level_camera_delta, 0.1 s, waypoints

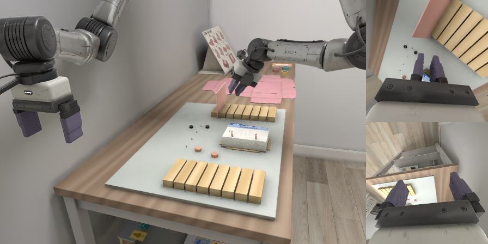R -269 219 492, 0 100 0, -94 0 34, 94. L 173 312 986, -46 84 28, 89 46 8, 18. Base. Camera 1224, -2 40 92, 100 6 0

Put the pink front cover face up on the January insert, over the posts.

R500500500 L481494521506512486500 B501500500
